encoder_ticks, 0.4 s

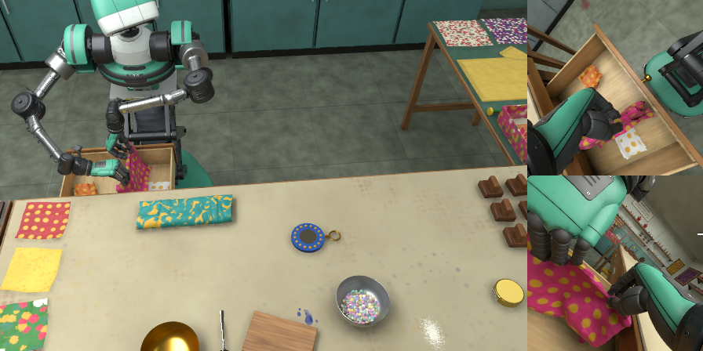R joints 63 44 -68 85 131 -56 -86, 501 -40 859, 3 50 -86, -12 86 50, 0, tips 16 38 125, 22 52 126, 4 50 125, -12 47 122, -28 49 110. L joints 103 15 -104 106 89 -70 2, 358 -44 859, 2 51 -86, -2 86 51, 0, tips 14 -36 125, 21 -50 125, 4 -50 126, -12 -47 122, -27 -49 109. Torso joints 225. Base. Camera 1768 359 2270, -66 7 -75, 9 100 1
2769,2545,1279,3016,3541,1410,1073,0,16,38,125,22,52,126,4,50,125,-12,47,122,-28,49,110,3221,2213,862,3255,3059,1254,2066,0,14,-36,125,21,-50,125,4,-50,126,-12,-47,122,-27,-49,109,225,0,0,2048

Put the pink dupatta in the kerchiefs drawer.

2744,2555,1294,2987,3552,1383,1030,0,16,49,121,21,44,123,4,47,124,-12,48,121,-28,49,110,3194,2162,854,3205,3039,1267,2075,0,16,-49,121,20,-44,123,4,-48,125,-12,-47,121,-27,-49,109,225,0,0,2048
